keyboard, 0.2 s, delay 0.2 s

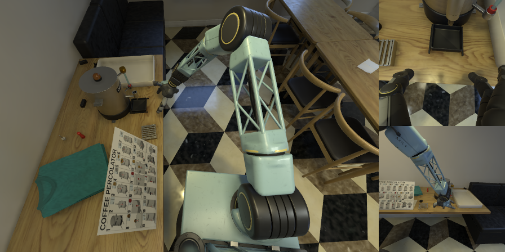R -201 863 702, -57 82 -3, -10 -3 99, 133, tips 0 -80 176, 30 124 157, 0 76 179, -30 124 157. Base. Camera 926, 0 86 51, 100 0 0

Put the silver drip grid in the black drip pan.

> a17 r2 s53 q1 j1 x18 thumb 0 3 1 middle 0 0 1
